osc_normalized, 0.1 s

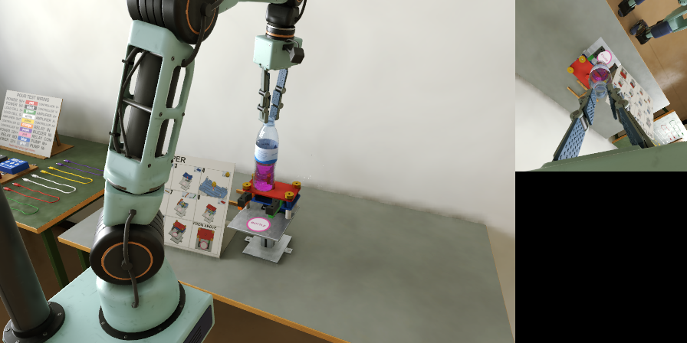R 485 -58 475, 7 14 -99, -91 42 0, 25. Base. Camera -295 -366 743, 81 35 -46, 40 -92 0

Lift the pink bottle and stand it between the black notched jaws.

[-0.046, 0.030, -0.006, 0.071, -0.036, 0.049, 0.71, 0.000, 0.000, 0.000]
